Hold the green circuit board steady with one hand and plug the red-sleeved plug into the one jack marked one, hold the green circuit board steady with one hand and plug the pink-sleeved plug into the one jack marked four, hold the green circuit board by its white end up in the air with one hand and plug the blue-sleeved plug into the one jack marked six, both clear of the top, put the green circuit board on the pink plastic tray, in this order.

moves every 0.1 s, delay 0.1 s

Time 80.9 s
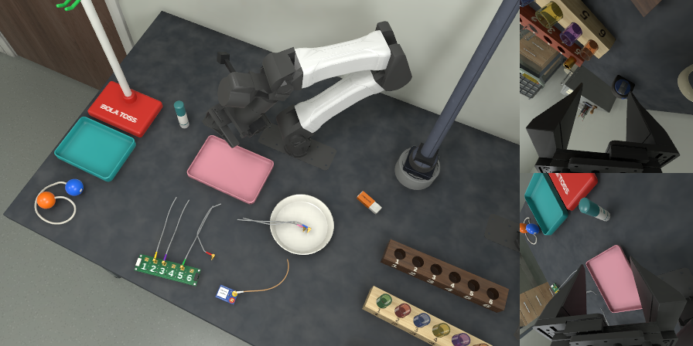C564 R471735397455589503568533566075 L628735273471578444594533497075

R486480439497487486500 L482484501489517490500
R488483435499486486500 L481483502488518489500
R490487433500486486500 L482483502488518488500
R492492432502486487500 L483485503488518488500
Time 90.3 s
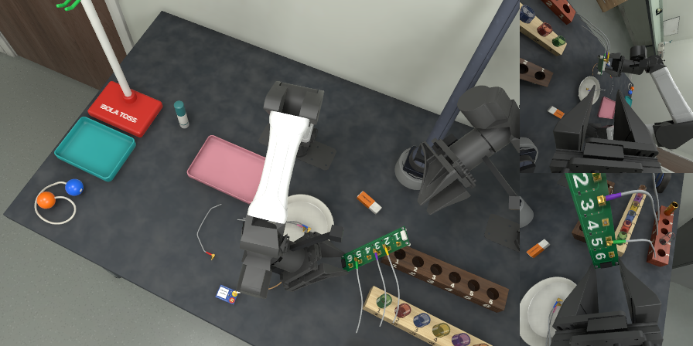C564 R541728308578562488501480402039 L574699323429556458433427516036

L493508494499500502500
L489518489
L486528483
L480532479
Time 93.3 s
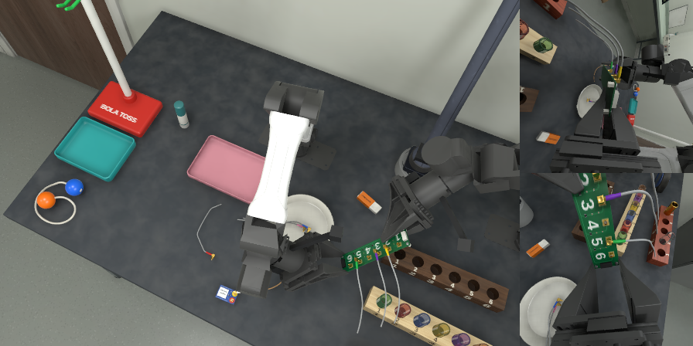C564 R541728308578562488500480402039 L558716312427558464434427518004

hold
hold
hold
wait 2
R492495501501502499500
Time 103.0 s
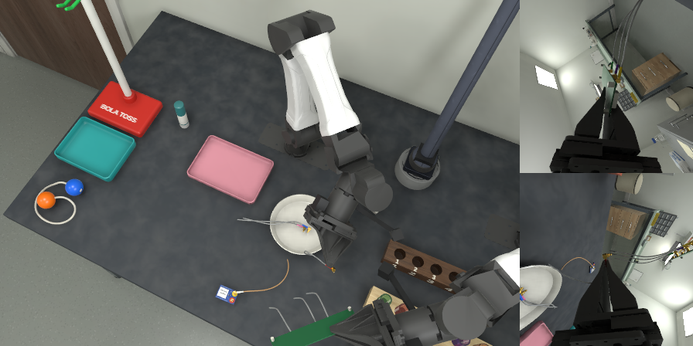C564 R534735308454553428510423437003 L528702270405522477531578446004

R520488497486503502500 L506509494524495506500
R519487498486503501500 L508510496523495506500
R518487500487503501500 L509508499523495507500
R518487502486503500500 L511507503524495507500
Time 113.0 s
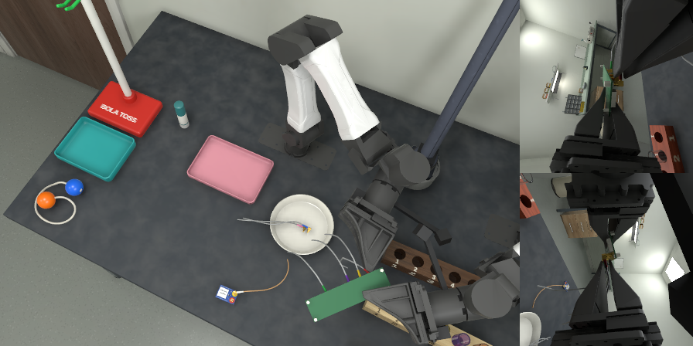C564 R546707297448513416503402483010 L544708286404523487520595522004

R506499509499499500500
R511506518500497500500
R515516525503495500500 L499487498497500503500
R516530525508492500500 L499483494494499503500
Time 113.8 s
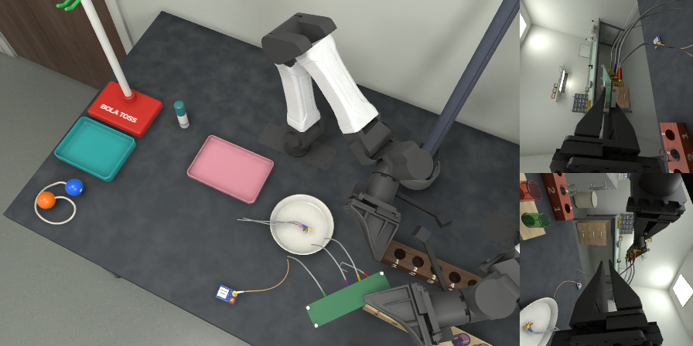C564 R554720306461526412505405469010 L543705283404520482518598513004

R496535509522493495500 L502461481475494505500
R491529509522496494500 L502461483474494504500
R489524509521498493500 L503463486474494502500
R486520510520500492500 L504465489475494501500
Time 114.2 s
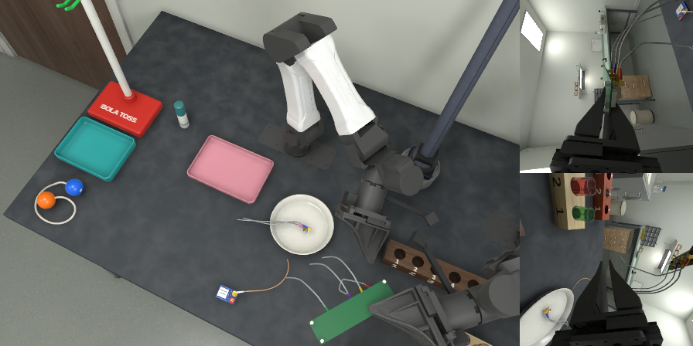C564 R553734309469551420505417445010 L544697277405512472516598488004

R483519512521501492500 L504467491475495500500
R481517514521503492500 L504471495475495499500
R480514517520505491500 L503474499476496497500
R479513518520506491500 L503477503476497496500
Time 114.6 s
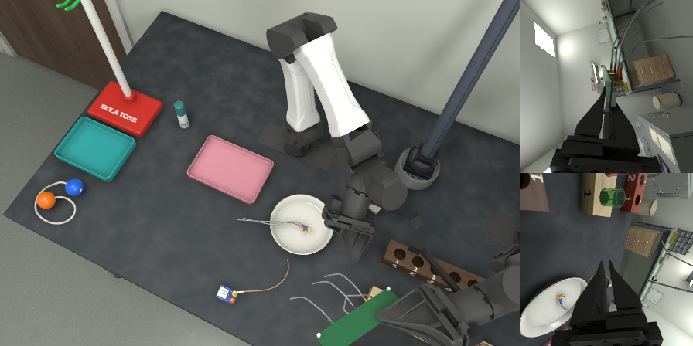C564 R546741314473572436498433426010 L545692274407507464521591463004

R477511520520507491500 L503478506476497495500
R477509520519508490500 L503481508477498494500
R478507522518509490500 L502483511477498493500
R479504523518509489500 L503487513478499492500
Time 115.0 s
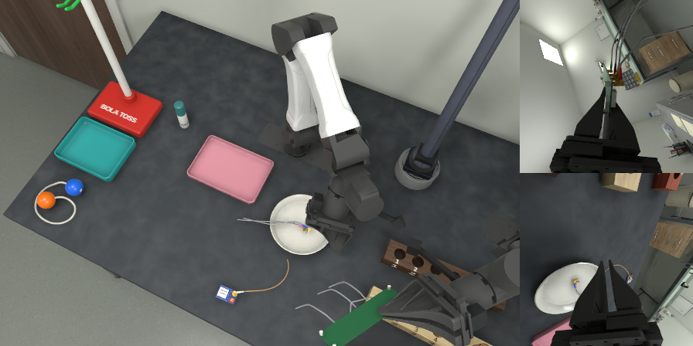C564 R539746321477587457485453413010 L545690276409507460531576443004

R480501524518510489500 L503491516479500490500
R480499524517511489500 L504495519480501489500
R481498524516511489500 L503499521481502488500
R482498525515511488500 L504502523481504487500
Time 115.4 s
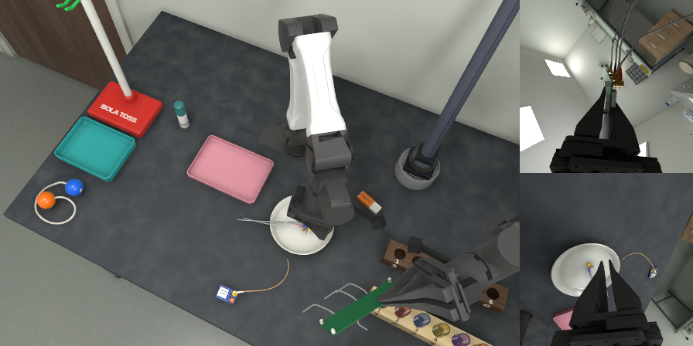C564 R531747330484596479470475408010 L546692281410511459540556427004

R484498525515512487500 L505505525482504487500
R486504523514512487500 L506508527483505486500
R488511519512511488500 L507509528484505487500
R492517511507507492500 L507510525487505488500
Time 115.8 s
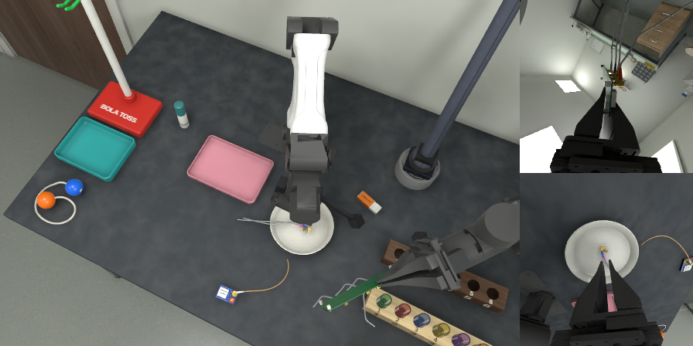C564 R526748338497600497455496411010 L548696290410519461543533416004

R496520507 L507508519490504491500
R499517505503501498500 L505504512494502494500
hold
L503498503
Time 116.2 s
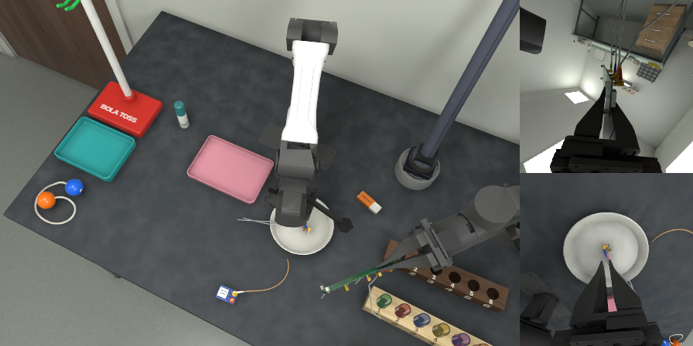C564 R524753340501600501450502413010 L549700296411525463542519411004

hold
hold
hold
hold
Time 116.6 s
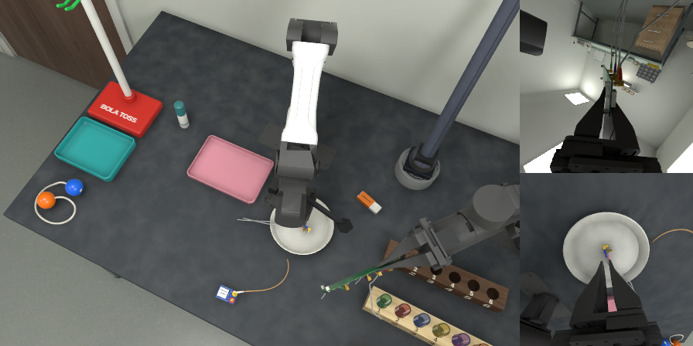C564 R524753340501600501450502413010 L549700296411525463542519411004

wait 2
R499511502501500499505
R497517502
R497520502501499499500
R499518501
R500513501
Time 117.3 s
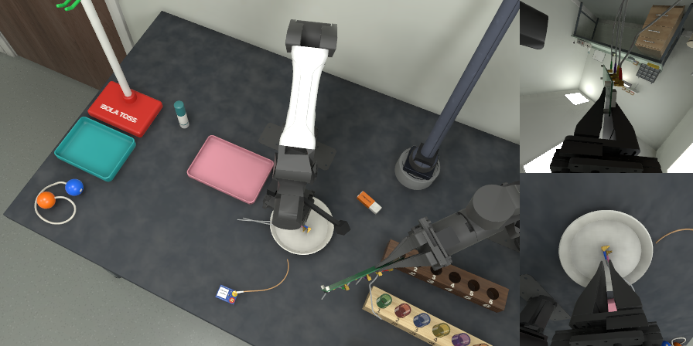C564 R523757340501600502450502413010 L549700296411525463542519411004

hold
hold
hold
hold
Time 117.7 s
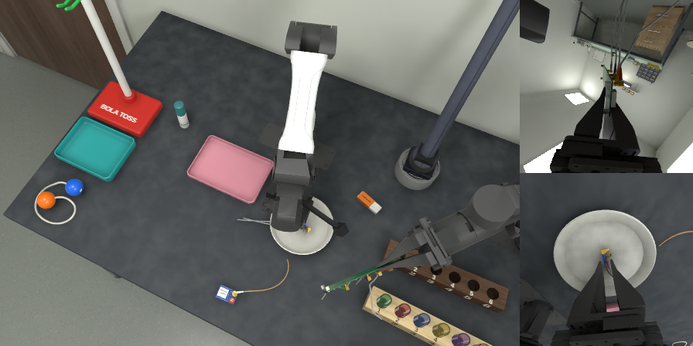C564 R523759340501600502451502413015 L549700296411525463542519411004

hold
R501503501501499500500
R500503501500498501500
R500502501500498503500
R500502501500498503500
R500501501500498503500
hold
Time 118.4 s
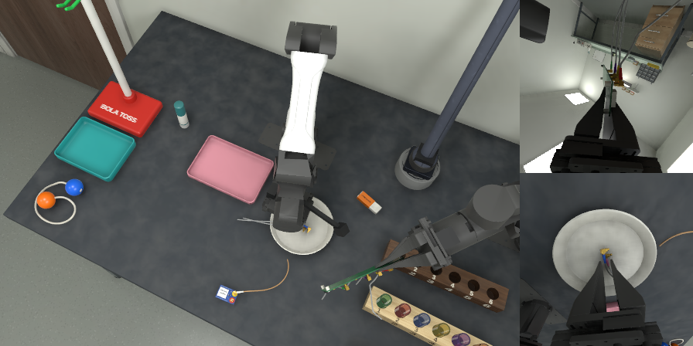C564 R523760340499600502452501412015 L549700296411525463542519411004

hold
R501500500500500500485
hold
hold
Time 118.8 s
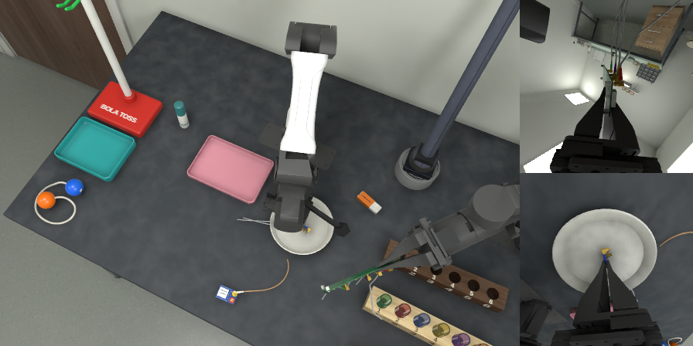C564 R523760341498600502453501412003 L549700296411525463542519411004

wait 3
R501494499
R501488498498499501500
R498480492491497501500
R494476485484494502500
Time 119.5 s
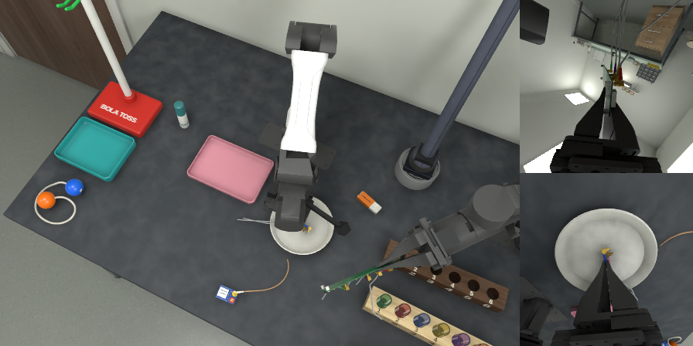C564 R523759341498600502453501412003 L549700296411525463542519411004

R492485480479491502500
R490500479478491502500
R493515487483493502500
R496522495490496501500
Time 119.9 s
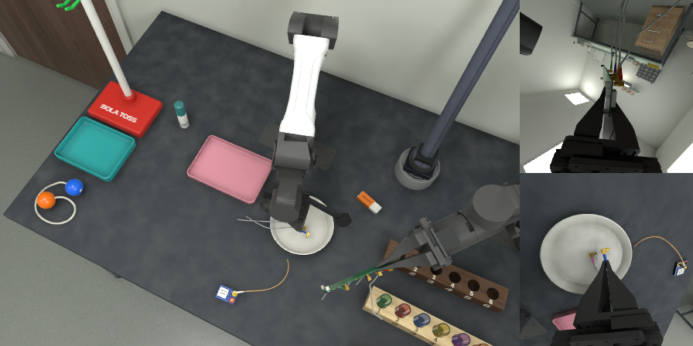C564 R521755334497598479462479410003 L549700296411525463542519411004

R499519499
R498513500
R499509500499499500500
hold
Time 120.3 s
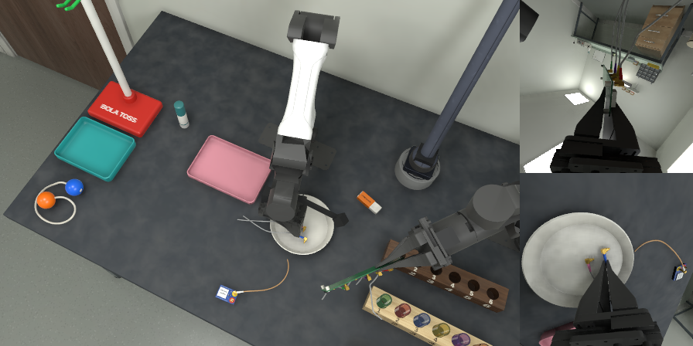C564 R520760333496596472464473411003 L549700296411525463542519411004

hold
R500503502
R500503502501500500512
R501504502
R501505502
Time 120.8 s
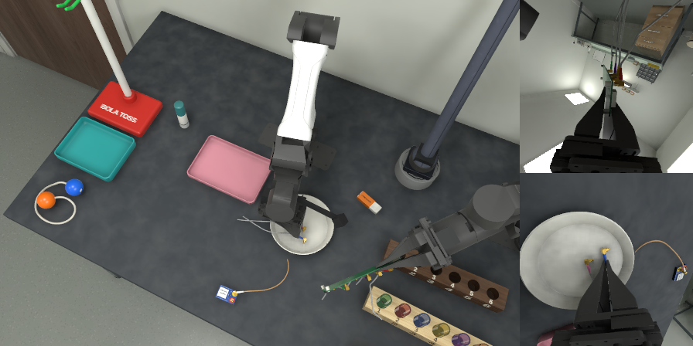C564 R520761333496596472464473411005 L549700296411525463542519411004

hold
R500504502500500499500
hold
hold
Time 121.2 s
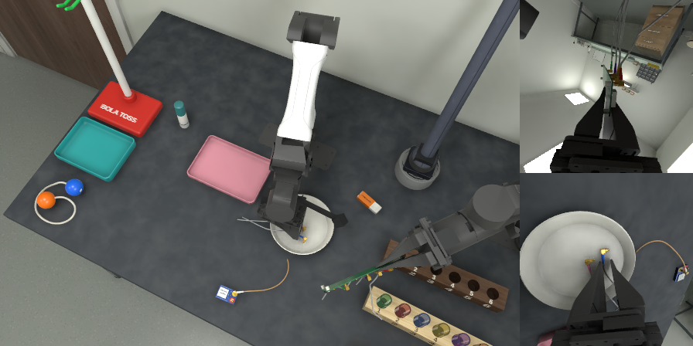C564 R520761334496596473464473411015 L549700296411525463542519411004

hold
hold
R503495511502501502500
R506489519503503503500
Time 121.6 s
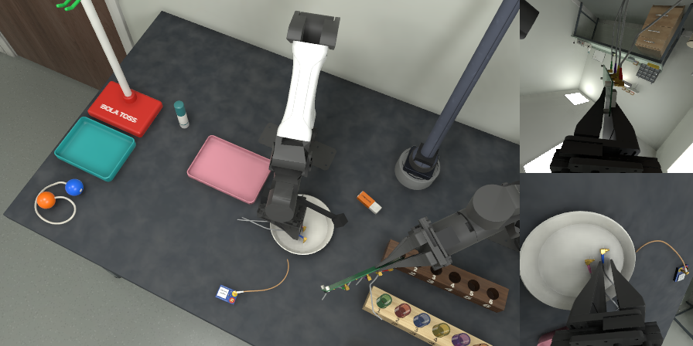C564 R520761334496596473464473411015 L549700296411525463542519411004

R506494520503504504500
R505504515502503503500
R503509510
hold
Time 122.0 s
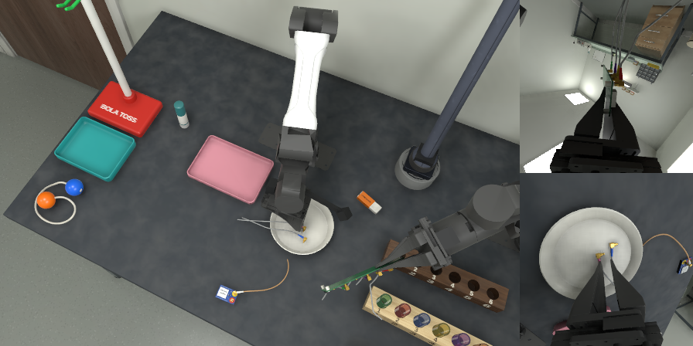C564 R522760339492597475462474411015 L549700296411525463542519411004

hold
hold
hold
hold
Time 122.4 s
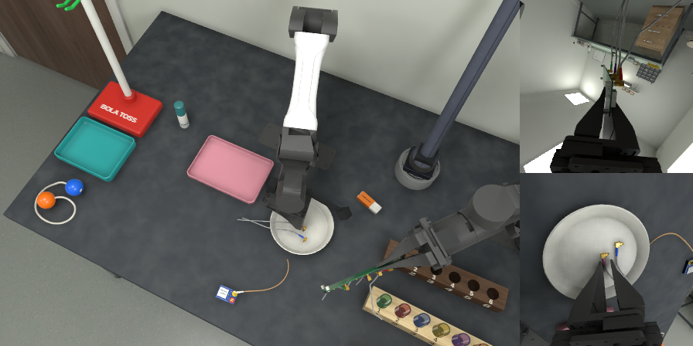C564 R522761340492597476462475411015 L549700296411525463542519411004

R500502501501501500500
R501504501501502500500
R501505501502502499500
R501506502503502499500
hold
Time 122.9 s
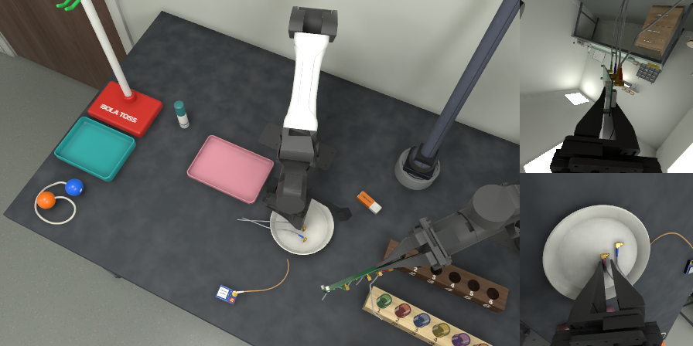C564 R522761340492597477461476411015 L549700296411525463542519411004

hold
R501507501502501500485
R501509501
hold
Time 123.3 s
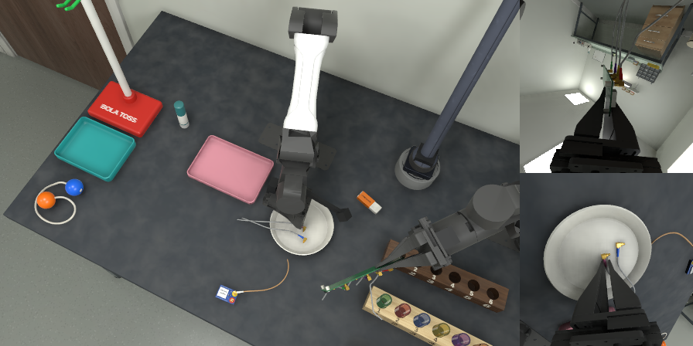C564 R522762340492597478460477411003 L549700296411525463542519411004

R500508504
hold
hold
hold
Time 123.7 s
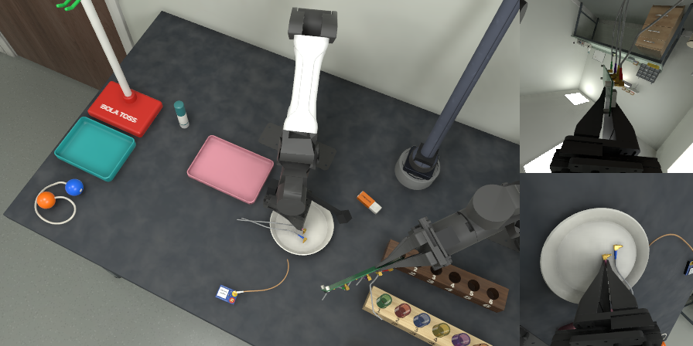C564 R522762339492597477460475412003 L549700296411525463542519411004

hold
hold
R500498505502501500500
R500488503501500500500
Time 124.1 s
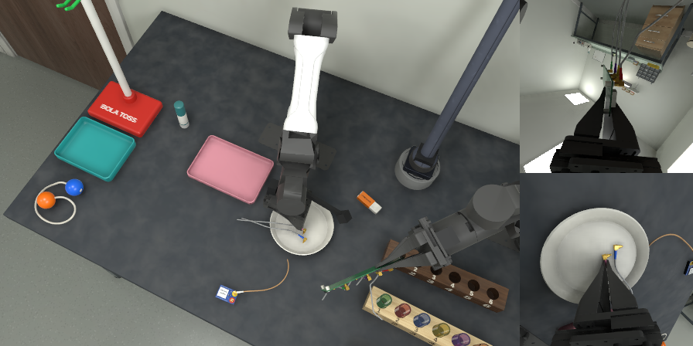C564 R522762339492597477460475412003 L549700296411525463542519411004

R501473498498496501500
R500460487493492504500
R498460477488487506500 L502493500497500501500
R497470474487484508500 L502491500494500500500
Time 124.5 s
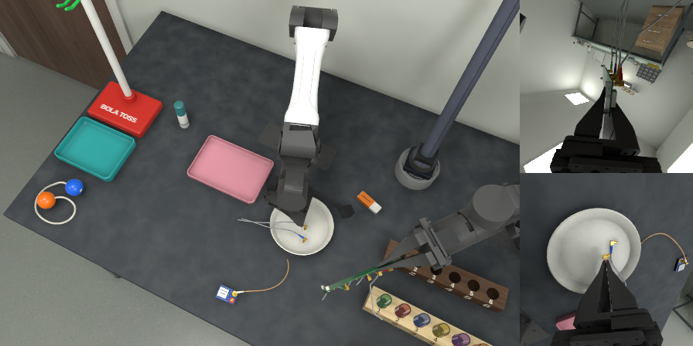C564 R522754338491596474465473411003 L549700296411525463542519411004

R497480475487482509500 L503489501491499498500
R496482475486481510500 L504487501488499497500
R495482474485480511500 L505484500487499497500
R495481473485480511500 L505481499487499498500
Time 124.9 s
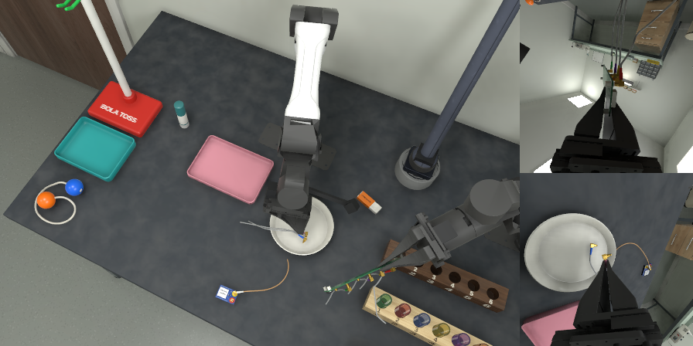C564 R521749330489591460487459410003 L550700296412527460543508410004

R496480474485481511500 L506479499487499498500
R496480474485481512500 L506480499487499497500
R496480476485482512500 L507482499487499496500
R496480477485482512500 L507484499488499496500
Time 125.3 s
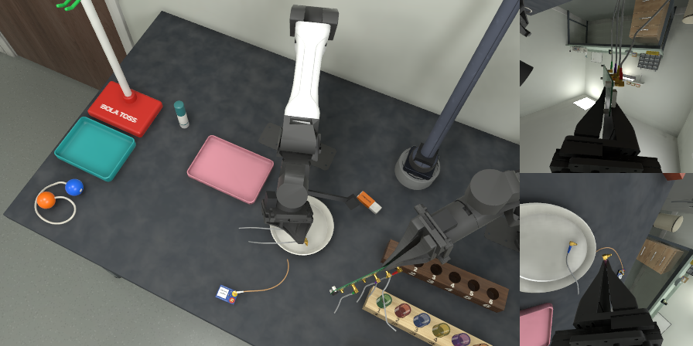C564 R520744323489582445513446417003 L552698296414527456544492411004

R497480478486482512500 L508484499488499496500
R498480480486481513500 L508485499488499496500
R498481481486481513500 L508486499488499495500
R498481482486482513500 L509486499488499495500
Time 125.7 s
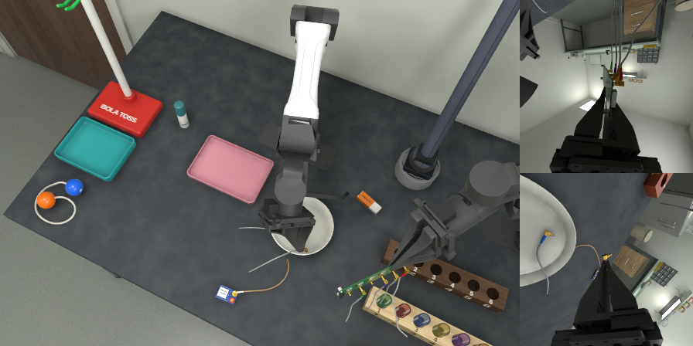C564 R520740317492572432538439431003 L555697295417528451543477413004

R498482483487482514500 L509487499488499494500
R498483486487482514500 L509488499489500494500
R499483487487482514500 L510489499489500494500
R499483488487482514500 L510489498489499494500
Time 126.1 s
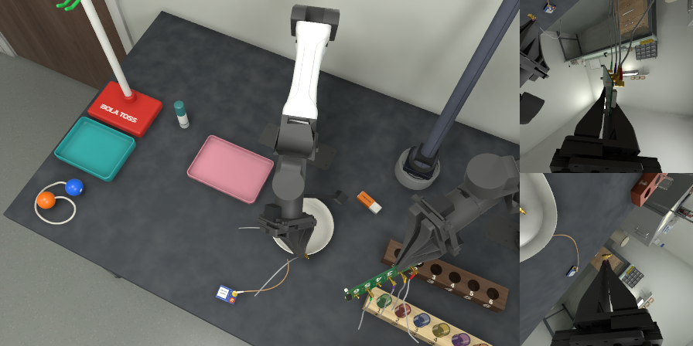C564 R519734312497561421561438450003 L557698295420530448540462417004

R501484489487483515500 L509490498489499494500
R502485491487483515500 L509491499490500494500
R502486492487483515500 L509491499490500493500
R502487493487483515500 L510492499490500493500
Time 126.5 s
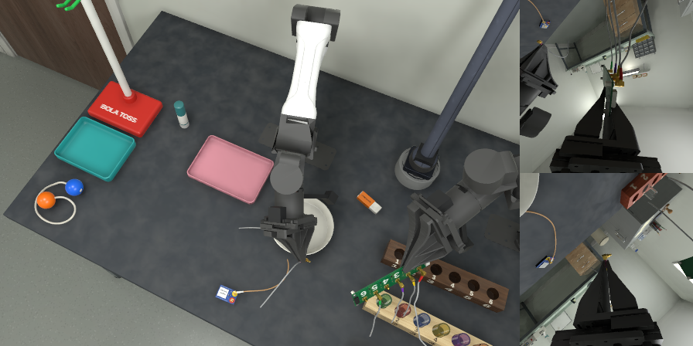C564 R520729309505550414579445472003 L560698294423531444536449422004

R502487493487484515500 L510492500490500492500
R502486494487484515500 L509492500490500493500
R503486495487484515500 L509493500490500492500
R504486496487484515500 L509493500490500492500
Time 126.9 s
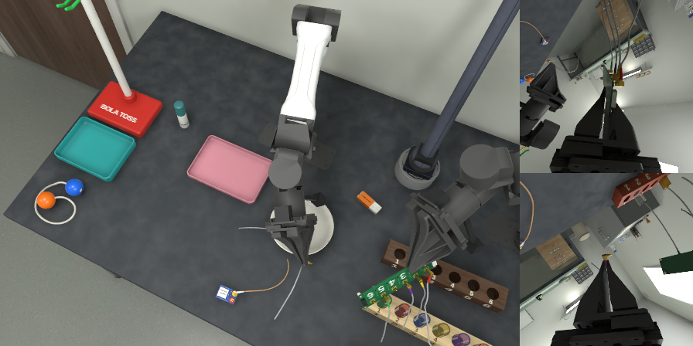C564 R521725306514539409590457496003 L563699294427534441529437428004

R505486496486484515500 L510494500490500492500
R506486496486484515500 L510495500491501492500
R506486497486485516500 L509496501491501492500
R507486498485485516500 L510497501491501491500
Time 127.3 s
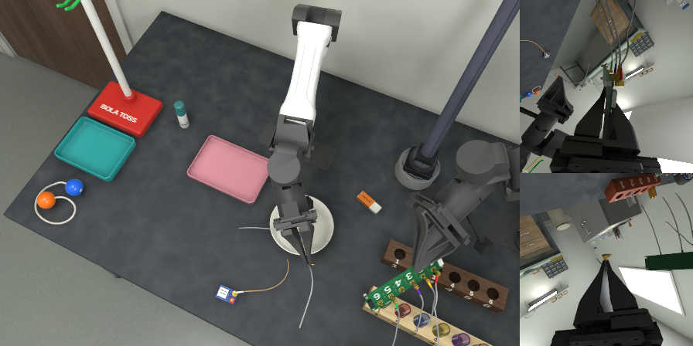C564 R523721304526530408595474518003 L566699294430536438521427434004

R507487499485485515500 L510498502490501490500
R508487499485485515500 L511500502491501490500
R509486500485485515500 L510501502491501490500
R510486500484485515500 L510502502491501490500
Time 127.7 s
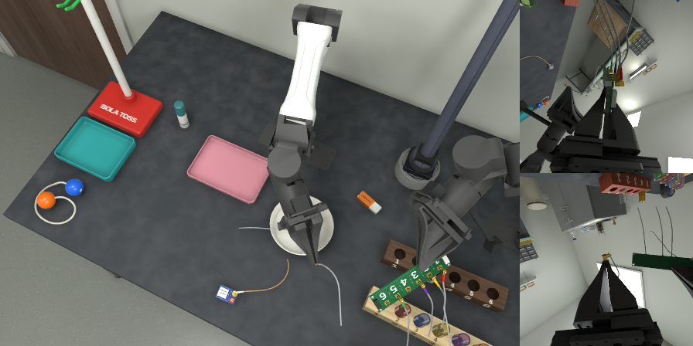C564 R525717304537521410593496537003 L568699295433537436511419442004

R511486501484486514500 L509502503491502489500
R511486501484486514500 L509503503491502489500
R512486502484486514500 L509503503491502489500
R513486503483486514500 L508504504491502489500
